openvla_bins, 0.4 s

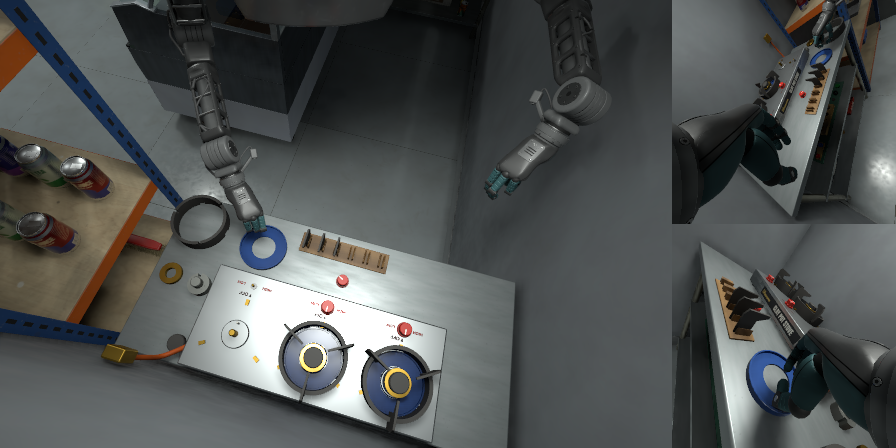R -219 5 935, 3 61 79, 51 67 -53, 6, tips 18 32 106, 18 62 108, 6 44 74, -10 40 66. L 388 -88 780, 7 53 85, 82 -51 25, 36, tips 15 -22 124, 24 -72 126, 7 -72 126, -10 -40 66. Base. Camera 917, 4 -41 -91

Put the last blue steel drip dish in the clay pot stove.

113 131 150 129 142 141 15 128 128 128 128 128 128 128 128 128 128 128 128 128 128 128 128 128 128 94 128 128 128 128 128 128 128 128 128 128 128 128 128 128 128
